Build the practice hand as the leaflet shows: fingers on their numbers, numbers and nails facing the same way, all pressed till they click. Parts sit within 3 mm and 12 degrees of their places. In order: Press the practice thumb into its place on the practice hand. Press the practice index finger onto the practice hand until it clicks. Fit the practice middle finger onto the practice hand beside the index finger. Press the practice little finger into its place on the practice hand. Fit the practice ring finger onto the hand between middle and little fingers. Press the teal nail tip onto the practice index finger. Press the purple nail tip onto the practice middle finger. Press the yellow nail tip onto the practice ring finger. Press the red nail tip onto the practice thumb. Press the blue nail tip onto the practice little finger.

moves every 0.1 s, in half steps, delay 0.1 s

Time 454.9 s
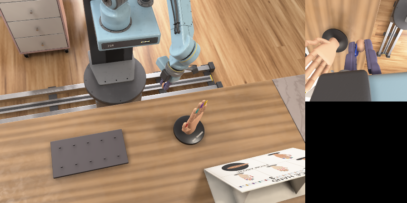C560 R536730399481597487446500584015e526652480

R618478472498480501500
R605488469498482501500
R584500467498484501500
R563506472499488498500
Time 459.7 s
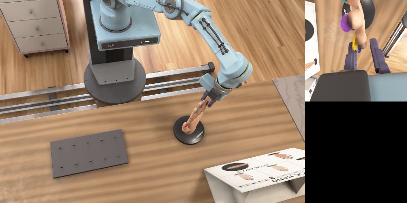C560 R573730382480597485433498574024e541683460

R511436519
R518434536
R527450552
R532472561
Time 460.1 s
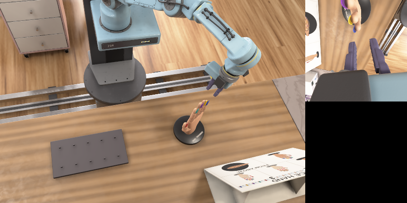C560 R577716388480597485433498574024e541681461

R527494552
R518506536
R510510517
hold
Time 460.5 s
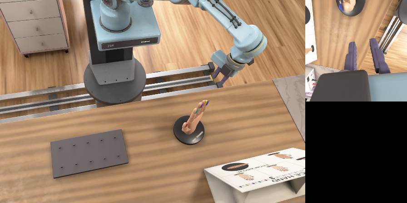C560 R582715398480597485433498574024e544674471

R501500502
hold
hold
hold
